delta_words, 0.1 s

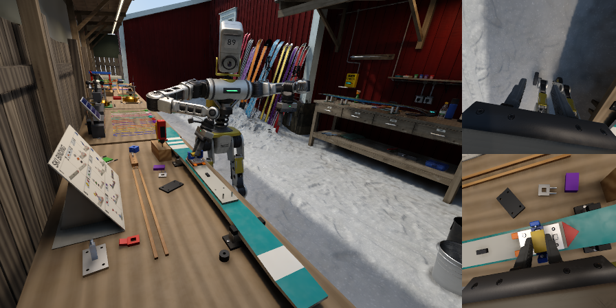R -150 393 1028, -37 91 -20, -46 1 89, 25. L 327 282 1274, 0 100 0, -90 0 -45, 50. Base. Camera 515, 2 36 93, 100 -6 0

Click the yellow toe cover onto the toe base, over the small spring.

R up 3 tipaway 0 close 25 L right 0 B500500500
